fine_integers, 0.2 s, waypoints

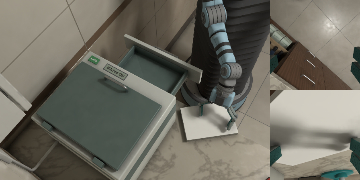R 575 -290 29, 50 -34 -80, 64 77 7, 119. L 549 214 261, 0 0 -100, 0 100 0, 120. Camera 980 -570 1141, -49 -1 -87, 18 98 -11
57494,-29041,2891,8735,23474,-2066,11943,54882,21363,26064,18,31386,-12,12000

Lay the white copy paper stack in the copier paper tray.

56393,-29399,1827,10791,22948,-2694,11999,55159,21205,25939,17,31418,8,12000
